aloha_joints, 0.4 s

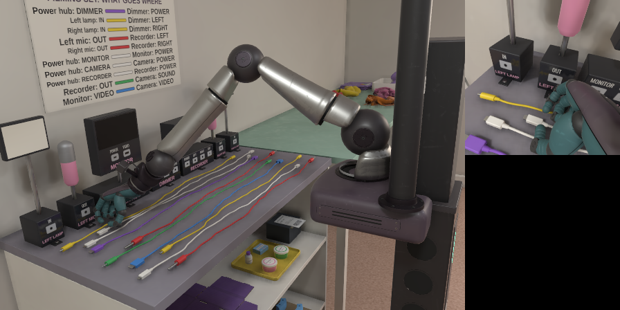R joints -11 61 22 79 45 -8 -23, 664 345 15, 3 50 -87, 100 0 4, 10, tips 17 29 107, 17 65 108, 7 44 74, -10 40 66, -21 39 60. Torso joints 623. Base. Camera -195 988 519, 53 -80 -30, -84 -54 -5
[-0.195, 1.057, 0.385, 1.387, 0.780, -0.137, -0.400, 0.11, 0.017, 0.029, 0.107, 0.017, 0.065, 0.108, 0.007, 0.044, 0.074, -0.010, 0.040, 0.066, -0.021, 0.039, 0.060, 0.623, 0.000, 0.000, 0.000]

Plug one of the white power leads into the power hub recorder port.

[-0.245, 1.082, 0.343, 1.338, 0.811, -0.122, -0.395, 0.10, 0.017, 0.029, 0.107, 0.017, 0.065, 0.108, 0.007, 0.044, 0.074, -0.010, 0.040, 0.067, -0.021, 0.039, 0.060, 0.623, 0.000, 0.000, 0.000]
